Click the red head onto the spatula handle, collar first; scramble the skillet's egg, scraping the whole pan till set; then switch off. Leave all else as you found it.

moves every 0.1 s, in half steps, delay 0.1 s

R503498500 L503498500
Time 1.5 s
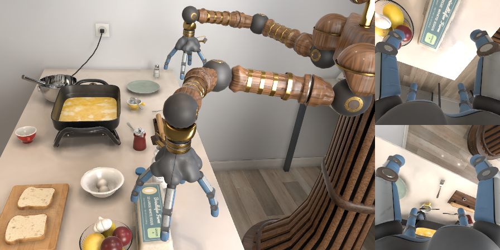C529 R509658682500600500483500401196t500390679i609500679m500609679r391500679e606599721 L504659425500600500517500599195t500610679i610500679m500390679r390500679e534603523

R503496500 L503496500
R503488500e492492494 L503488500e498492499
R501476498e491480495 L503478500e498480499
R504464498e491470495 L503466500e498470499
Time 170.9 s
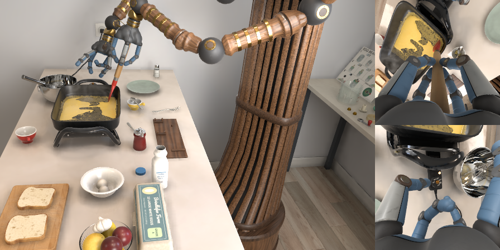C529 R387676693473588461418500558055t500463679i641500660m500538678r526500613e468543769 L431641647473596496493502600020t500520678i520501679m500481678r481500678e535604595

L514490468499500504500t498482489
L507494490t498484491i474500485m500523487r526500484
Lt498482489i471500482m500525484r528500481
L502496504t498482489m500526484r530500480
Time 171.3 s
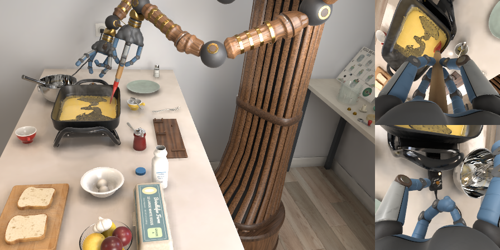C529 R388676693473588462418500558055t500463679i641500660m500538678r526500613e468543769 L433639641471596496493502600020t500520678i521501679m500480678r481500678e536605589

Lt498482490
Lt498482490r528500482
L506498495t498482489
L505498494t498482489r529500481
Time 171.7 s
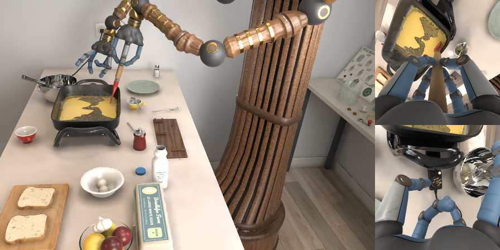C529 R387676693473588462418500558055t500463679i641500660m500538678r526500613e468543769 L433639642471596496492502600020t500520678i521501679m501481678r481500678e536605589

L504498495t498482489
Lt498482489
Lt498482490
Lt498482490
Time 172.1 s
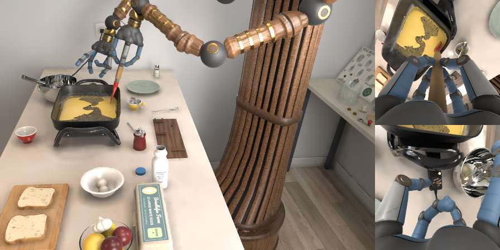C529 R387676693473588462418500558055t500463679i641500660m500538678r526500613e468543769 L433639641471596496492502600020t500520678i521501679m501480678r481500678e536605589

Lt498482490
Lt498482489i471499482
Lt498482489
L503498500500500503500t498482489
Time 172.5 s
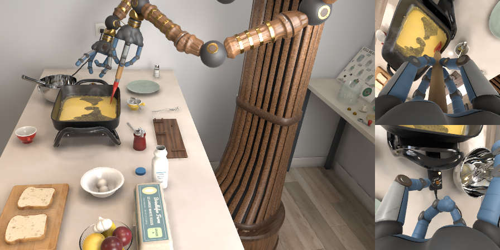C529 R387676693473588462418500558055t500463679i641500660m500538678r526500613e468543769 L433639641471596496492502600020t500520678i521501679m501480678r481500678e536605589

L494512498496498515500t498482489r528501482
L482528497492496530500t498482490
L465538496492498537500t498482489r529501481
L447540490494500538500t498482489
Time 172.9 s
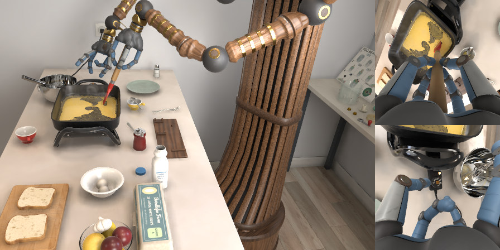C529 R387676693473588462418500558055t500463679i641500660m500538678r526500613e468543769 L429644640458590492490504599020t500520678i521501679m500480678r481500678e539610587

L427536484493500532500t498482490e504508505
L411530482495500526500t498482490e485484519
L409518481498500519500t498482490
L421514482499500512500t498482489i471500482
